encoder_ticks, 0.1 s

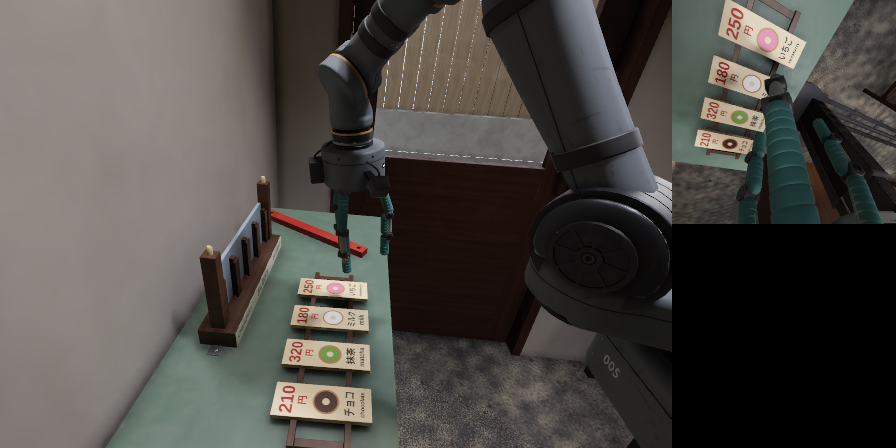R joints 15 29 28 107 -22 58 -34, 431 -288 164, -12 0 -99, -36 -93 5, 82. Torso joints 785. Camera 446 254 515, 5 -88 -48, -100 -8 5
2221,2376,2367,3270,1798,2705,1662,82,785

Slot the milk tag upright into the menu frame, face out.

2179,2348,2493,3182,1803,2678,1801,82,785
